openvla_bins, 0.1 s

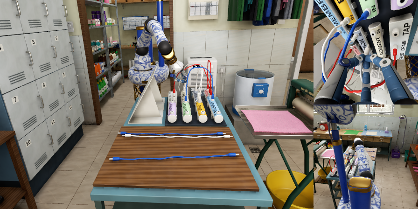R 169 -150 1330, 50 67 55, -59 -20 78, 0, tips 0 -8 148, 5 3 146, -8 7 148. Base. Camera 1345, -4 -93 -37

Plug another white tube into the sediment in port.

130 136 129 129 128 129 0 128 128 128 128 128 128 128 128 128 128 128 128
